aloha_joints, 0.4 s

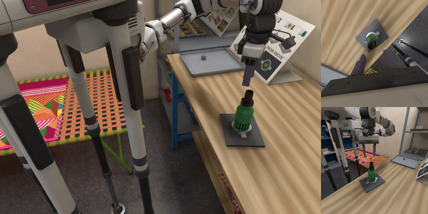R joints -2 102 70 118 -111 -100 134, 438 -343 232, -1 -1 -100, -96 -27 1, 50. Torso joints 625. Base. Camera -198 -593 621, 55 56 -62, 69 -72 -4
[-0.035, 1.788, 1.224, 2.067, -1.933, -1.747, 2.338, 0.46, 0.625, 0.000, 0.000, 0.000]

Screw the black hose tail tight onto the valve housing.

[-0.039, 1.830, 1.124, 2.117, -2.037, -1.784, 2.252, 0.46, 0.625, 0.000, 0.000, 0.000]
